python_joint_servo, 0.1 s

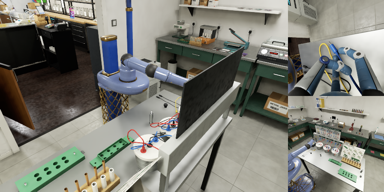R joints -161 -83 -115 59 -34 82 71, 554 181 18, -43 41 -81, 58 -55 -59, 24, tips 0 29 103, 14 8 146, -14 7 146. Torso joints 580. Base. Camera 1104 -984 794, -56 65 -51, 75 66 2
arm.servo_j([-2.813, -1.450, -2.010, 1.034, -0.599, 1.431, 1.241])
arm.gripper.move(0.024)
arm.move_thumb(0.000, 0.029, 0.103)
arm.move_index(0.014, 0.008, 0.146)
arm.move_middle(-0.014, 0.007, 0.146)
torso.move(0.580)
base.move(0.000, 0.000, 0.000)

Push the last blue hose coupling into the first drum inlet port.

arm.servo_j([-2.815, -1.455, -2.012, 1.030, -0.602, 1.429, 1.240])
arm.gripper.move(0.035)
arm.move_thumb(0.000, 0.028, 0.102)
arm.move_index(0.015, 0.019, 0.149)
arm.move_middle(-0.017, 0.017, 0.149)
